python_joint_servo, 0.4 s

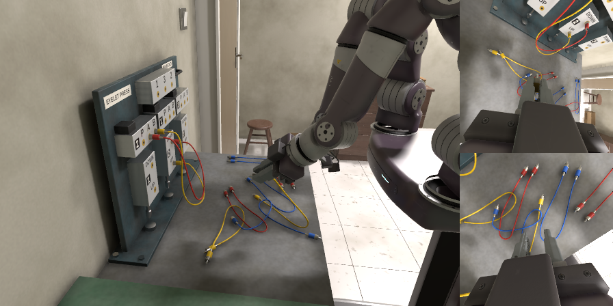R joints -37 17 34 118 -96 25 155, 379 -62 132, 43 -20 -88, -41 -91 0, 29. L joints 2 1 36 123 133 33 -120, 453 114 229, 64 -38 -67, 0 -87 49, 12. Torso joints 678. Base. Camera 430 777 592, 13 -90 -42, -99 -14 0
right.servo_j([-0.654, 0.296, 0.585, 2.057, -1.670, 0.435, 2.702])
right.gripper.move(0.029)
left.servo_j([0.035, 0.026, 0.635, 2.152, 2.329, 0.583, -2.100])
left.gripper.move(0.012)
torso.move(0.678)
base.move(0.000, 0.000, 0.000)

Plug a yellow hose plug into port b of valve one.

right.servo_j([-0.627, 0.535, 0.591, 1.816, -1.488, 0.643, 2.806])
left.gripper.move(0.000)
